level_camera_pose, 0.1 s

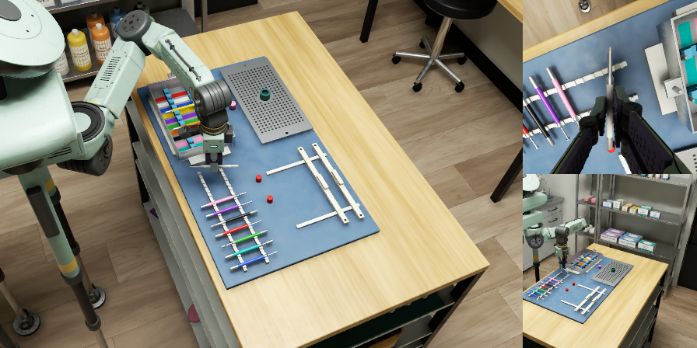R -53 1196 952, 1 100 0, -6 0 100, 8. Base. Camera 1289, 5 79 61, 100 -6 0
R487799488501600500494500600008 B500500500

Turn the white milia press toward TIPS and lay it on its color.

R483798497500600500527500596000
